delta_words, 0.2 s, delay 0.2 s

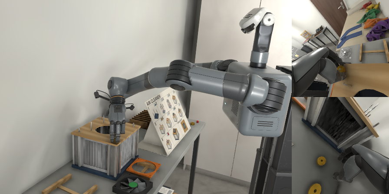R -165 651 1392, -8 99 11, -43 7 -90, 43, tips 17 17 124, 26 77 125, 6 77 124, -13 40 67. L -104 503 1056, 0 100 0, -20 0 98, 24, tips 17 -27 123, 25 -66 125, 6 -69 125, -13 -40 66. Base. Camera 697, 2 29 96, 100 -6 0

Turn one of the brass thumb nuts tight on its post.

R right 0 open 1t500500500i500500500m500499500r500500500 L right 1 near 1 cw 48 close 18t500490497i500505498m500506498r500500498 B500500500
